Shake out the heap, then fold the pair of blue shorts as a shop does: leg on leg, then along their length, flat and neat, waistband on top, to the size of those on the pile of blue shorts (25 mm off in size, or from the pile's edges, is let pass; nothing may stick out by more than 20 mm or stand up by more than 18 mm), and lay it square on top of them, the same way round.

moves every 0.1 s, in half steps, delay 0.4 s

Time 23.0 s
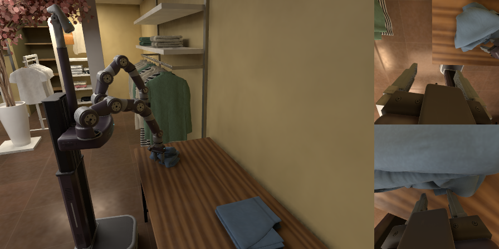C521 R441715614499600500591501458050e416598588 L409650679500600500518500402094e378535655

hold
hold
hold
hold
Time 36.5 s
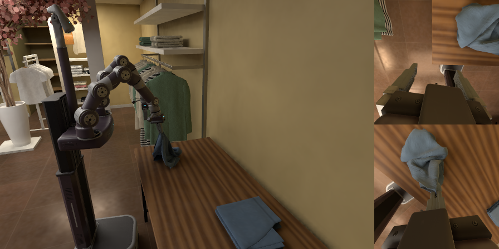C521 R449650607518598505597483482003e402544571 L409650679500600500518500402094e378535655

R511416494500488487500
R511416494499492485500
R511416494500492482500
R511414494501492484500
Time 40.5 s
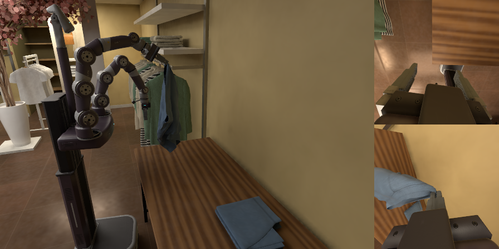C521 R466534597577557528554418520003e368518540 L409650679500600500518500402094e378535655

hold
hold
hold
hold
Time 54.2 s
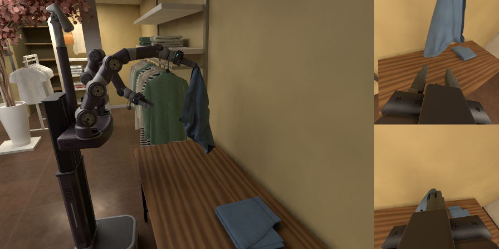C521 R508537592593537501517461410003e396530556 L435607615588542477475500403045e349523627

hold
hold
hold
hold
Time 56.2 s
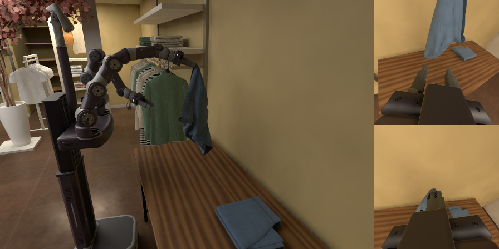C521 R508537592593537501517461410003e396529556 L435607615588542477475500403045e349523627

hold
hold
hold
hold
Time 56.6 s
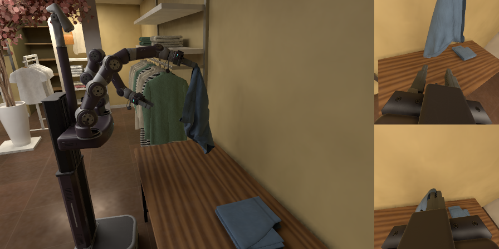C521 R508537592593537501517461410003e396529556 L435607615588542477475500403045e349523627

hold
hold
hold
hold
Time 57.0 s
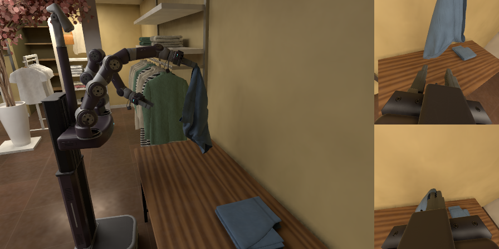C521 R508537592593537501517461410003e396529556 L435607615588542477475500403045e349523627

hold
hold
hold
hold
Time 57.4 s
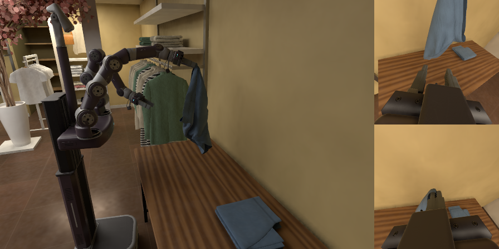C521 R508537592593537501517461410003e396529556 L435607615588542477475500403045e349523627

hold
hold
hold
hold
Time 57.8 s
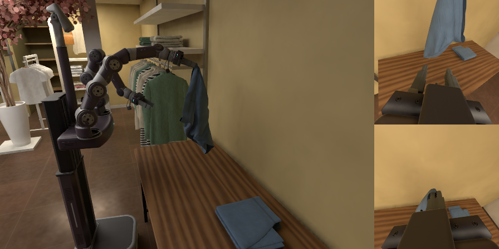C521 R508537592593537501517461410003e396529556 L435607615588542477475500403045e349523627

hold
hold
hold
hold
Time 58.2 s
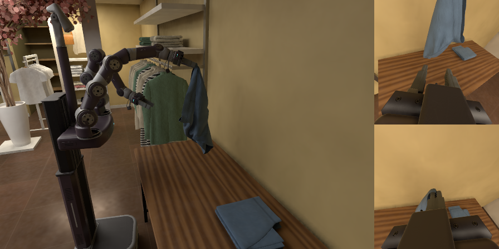C521 R508537592593537501517461410003e396529556 L435607615588542477475500403045e349523627

hold
hold
hold
hold
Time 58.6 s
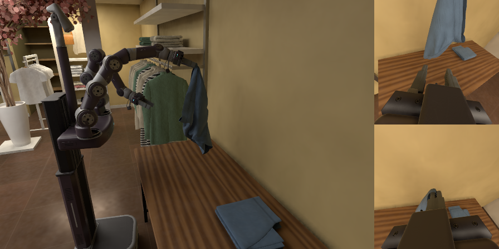C521 R508537592593537501517461410003e396529556 L435607615588542477475500403045e349523627

hold
hold
hold
hold
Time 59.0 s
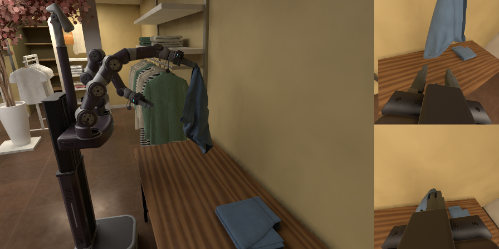C521 R508537592593537501517461410003e396529556 L435607615588542477475500403045e349523627

hold
hold
hold
hold
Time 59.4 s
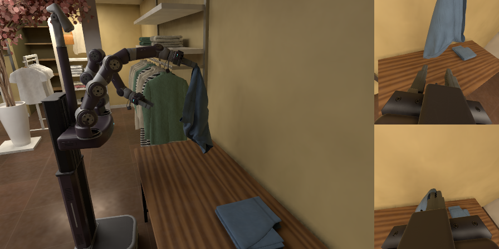C521 R508537592593537501517461410003e396529556 L435607615588542477475500403045e349523627

hold
hold
hold
hold
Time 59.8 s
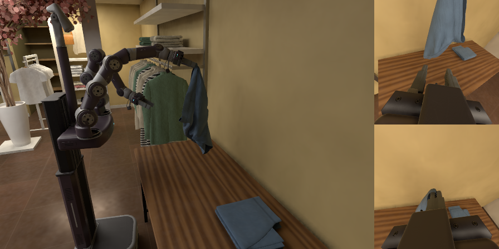C521 R508537592593537501517461410003e396529556 L435607615588542477475500403045e349523627

hold
hold
hold
hold
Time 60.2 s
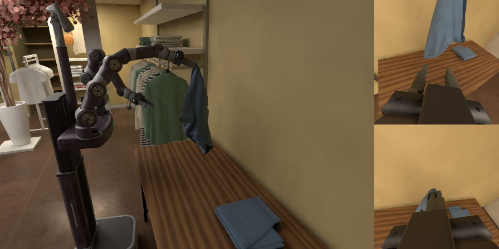C521 R508537592593537501517461410003e396529556 L435607615588542477475500403045e349523627

hold
hold
hold
hold
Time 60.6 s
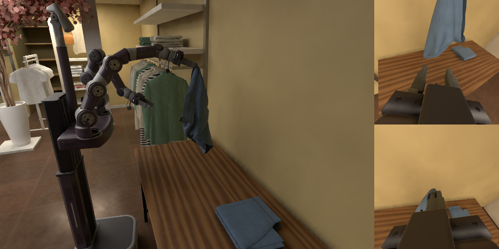C521 R508537592593537501517461410003e396529556 L435607615588542477475500403045e349523627

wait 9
L499500494499500503500
L506506486497502508500
L513516473495504516500
L520526460493506526500
L526534450493506535500
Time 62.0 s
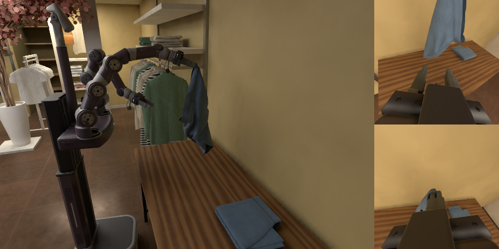C521 R508537592593537501517461410003e396529556 L435607615588542477475500403045e349523627

L530538446496502540500e545506488
L534540444502496544500e551512480
L538538447510490542500e559514470
L542532451518480538500e566516459
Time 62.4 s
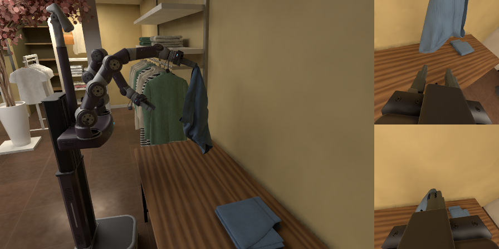C521 R508537592593537501517461410003e397530556 L438612609580554473472492404045e353523626

L548522455524468528500e564524446
Re503504501 L553510454526458516500e565528435
L562492459528450497500e557534428
L562478454524450481500e546540424
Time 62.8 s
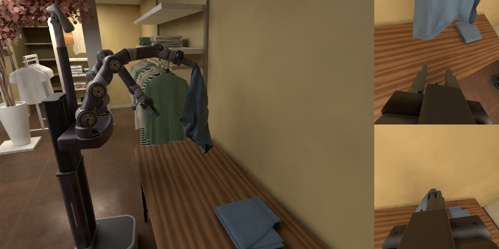C521 R508537592593537501517461410003e397530556 L447620598561576479481489403045e364525622

L556468448516452465500e536544425
L547460444507456453500e526542428
L539452441500464448500e517542433
L532450440496472448500e510538441
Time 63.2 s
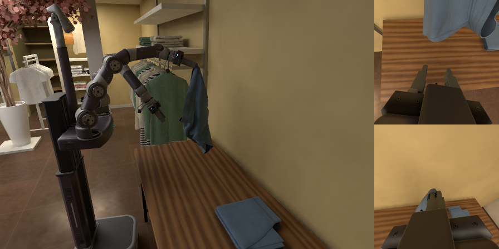C521 R508537592593537501517461410003e396530556 L461621588557580516517508402045e380533605

R496498502 L522454443492478450500e505536450
L513460451491484457500e501528459
L506470463492492468500e500520470
L501480479494496480500e499512485
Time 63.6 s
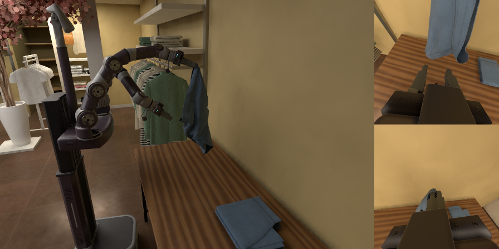C521 R508537592593537501517461410003e396530556 L470613577572560535542502409045e383539594

Le499506494
hold
hold
hold
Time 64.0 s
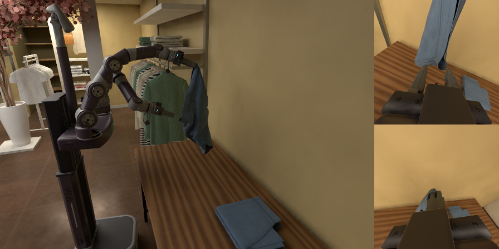C521 R508537592593537501517461410003e396530556 L473606567582541540549484415045e384545585

hold
hold
hold
L496498505
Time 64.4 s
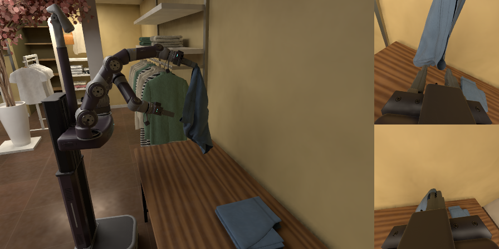C521 R508537592593537501517461410003e396530556 L473605567583540540550483415045e384546584

hold
hold
hold
hold
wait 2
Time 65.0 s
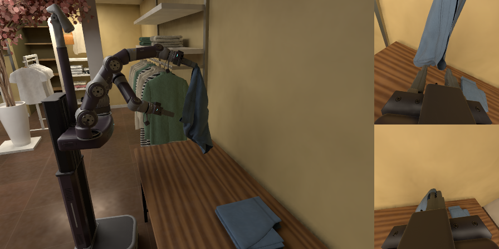C521 R508537592593537501517461410003e396530556 L473605567583540540550483415045e384546585

L505504504
L512510510500500500497
L515514512
L514514513
L514514513
L515514512
L514514511
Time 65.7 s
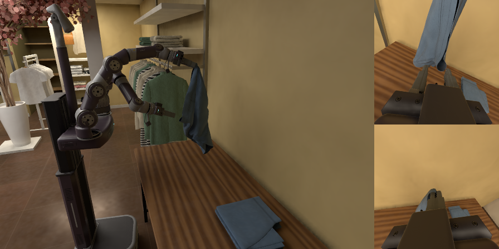C521 R508537592593537501517461410003e396530556 L475607568582540540550483415042e385547585

L513514511499500498497
L506508508
hold
hold
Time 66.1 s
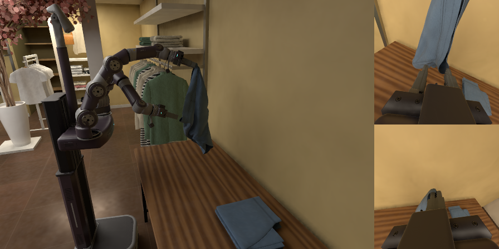C521 R508537592593537501517461410003e396530556 L479611570582540540550483415042e388550585

hold
hold
hold
L502500504
L507504505
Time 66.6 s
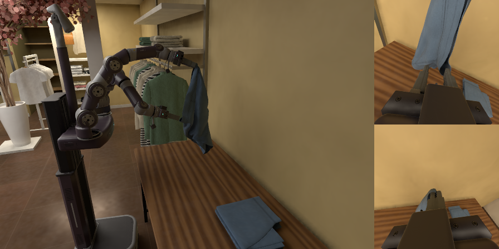C521 R508537592593537501517461410003e396530556 L481612571583540540550482415039e389550585

L510506506
L508506507501500502500
L509506509
L509504509
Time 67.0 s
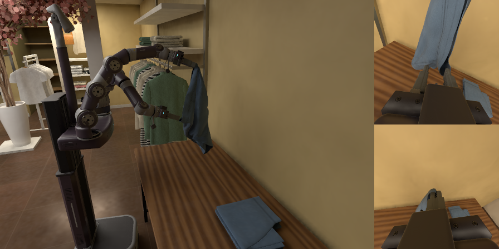C521 R508537592593537501517461410003e396530556 L481612572583540540550482415039e390551585

L511502508
L510500506500502500497
L511500508
L511500508
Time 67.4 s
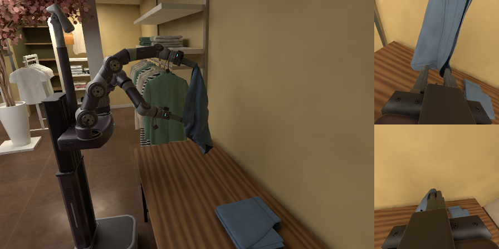C521 R508537592593537501517461410003e396530556 L484614573582540540550483415039e391552585

L511500508
L511500508
hold
L499498503499500498497
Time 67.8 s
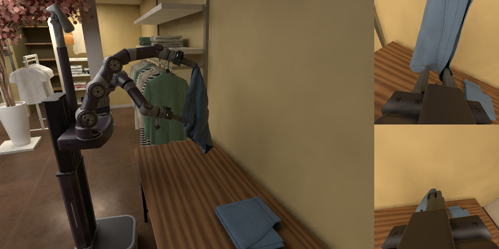C521 R508537592593537501517461410003e396530556 L487615574582540540549483415036e393553586

hold
hold
hold
hold
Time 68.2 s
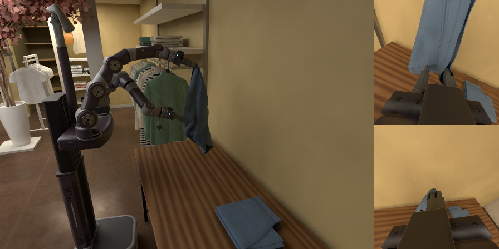C521 R508537592593537501517461410003e396530556 L489615575583540539549483415033e395554587

hold
hold
hold
hold
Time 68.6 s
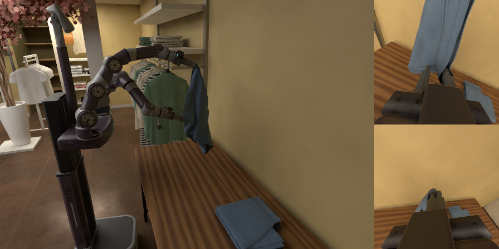C521 R508537592593537501517461410003e396530556 L489615575583540539549483415033e395554587

hold
hold
hold
L502500504
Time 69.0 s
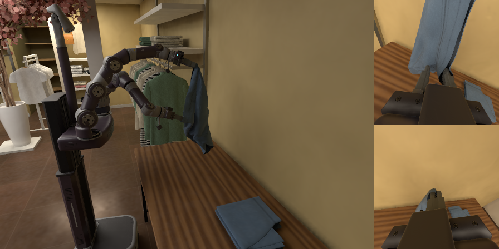C521 R508537592593537501517461410003e396530556 L489615575583540539549483415033e395554587

L507504505502498499497
L509504504
L506502503500500500487
L504498503
L503498501500500500490
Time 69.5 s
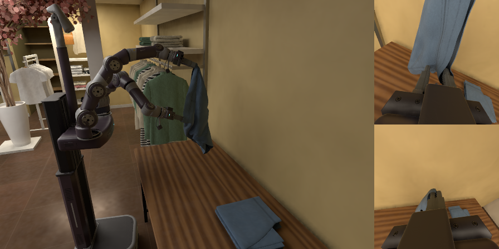C521 R508537592593537501517461410003e396530556 L490615576583540540549483415033e395555587

L501498497
L500498496500500500495
L500496496499500498495
hold
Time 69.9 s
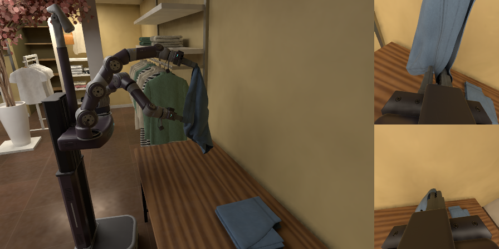C521 R508537592593537501517461410003e396530556 L492616576582540540550483415010e396556587

L498498501500500500500
hold
L496498502
hold
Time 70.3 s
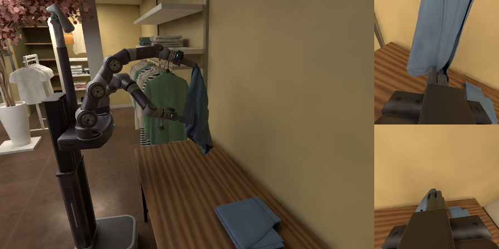C521 R508537592593537501517461410003e396530556 L492616575582540540550483415006e397557586

hold
hold
hold
hold
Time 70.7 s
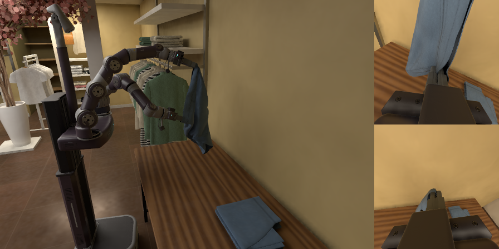C521 R508537592593537501517461410003e396530556 L493616575582540540550483415006e397558586

hold
hold
hold
hold
hold
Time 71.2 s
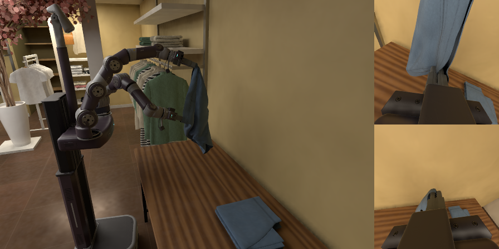C521 R508537592593537501517461410003e396530556 L492616575582540540550483415006e397558586

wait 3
R494500497510502502500 L494496523504508498500
R494502492521504505500 L492494545505516497500
R491504491525504505500 L487492554508518498500
R490504489525504505500 L486490555508518498500
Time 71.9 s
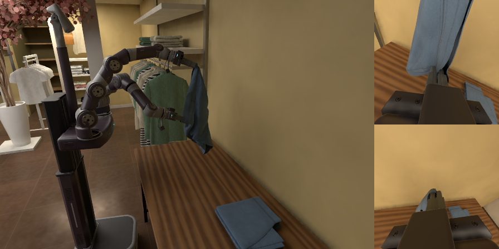C521 R508537592593537501517461410003e396530556 L492616575582540540550483415006e397558586

R489506488523504506500 L487488554508518498500
R489506488523504506500 L488488551506518499500
R489506488523504506500 L487488549506518499500
R487508489524504508500 L487486549508518498500
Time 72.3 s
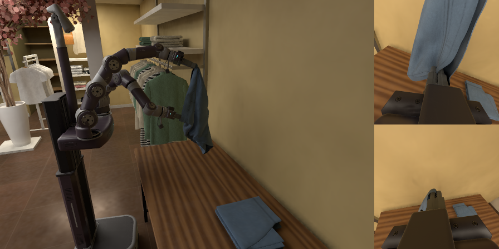C521 R508538590592540503516472405003e396529554 L491616582586537534542486410006e395552592

R487508489526504507500 L487484549508518498500
R485510488523502506500 L487482549508518498500
R485510488523502506500e494494489 L485482549508518498500e490476541
R485510488523504506500e488494486 L486482546507518496500
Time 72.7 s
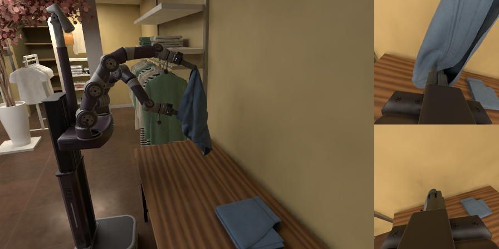C521 R506540587590543508514489402003e394528551 L489614593591535524529490405006e392545601

R486510489525504505500e488492486 L487482545507518496500
R485510488526504507500e488492486 L487482545508518498500
R484512486525506509500e489494488 L485480549
R481512485525510509500e488494490 L482480552
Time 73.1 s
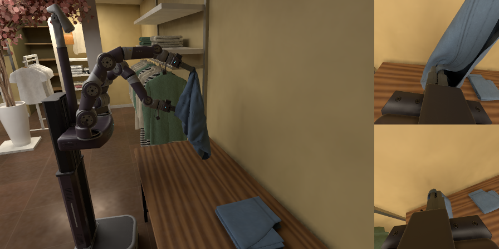C521 R504543585588546513511507401003e391526548 L487611603594533513516496401006e389540610

R478514484525512509500e486494491 L480476553500498500500
R476518483525512509500e486494489 L481472555500496500500
R476520483524512512500e484494490 L481468555
R476520483524514512500e484494490 L481466555500496500500
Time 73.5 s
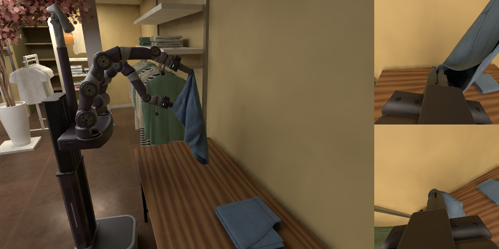C521 R502546582586548519507526404003e388524545 L484607613595531504504500400006e386536618

R476520483524514512500e484494490 L480466553
R474520484526512511500e481494490 L480464549500496500500
R474520484526512511500e481494490 L479462542
R475518486525512509500e484496490 L483464536
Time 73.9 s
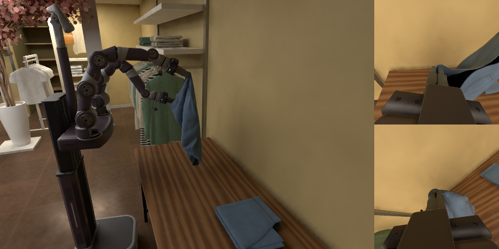C521 R497550579584551520496543410003e384523543 L480602624595531505506500400006e380532624

R477518487525512509500e486496491 L485466528500496500500
R479516490523512510500e487498493 L485466519
R481514490521512510500e490498494 L486468512500498504500
R482514491518512509500e491498496 L488470506500498509500
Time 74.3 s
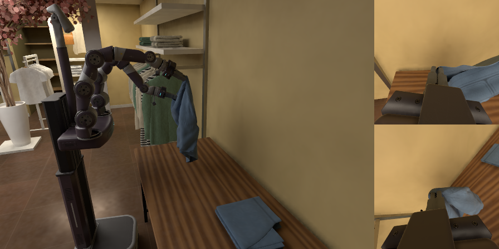C521 R493555575581554522483558420003e380521540 L477595635595531507508500400006e373528628

R482514491515514508500e492498497 L488470504499498512500
R484512490514514506500e492498497 L490470503498500514500
R485514492514512506500e492498497 L488470504498500514500
R485512492515512508500e492498497 L488470504498500514500
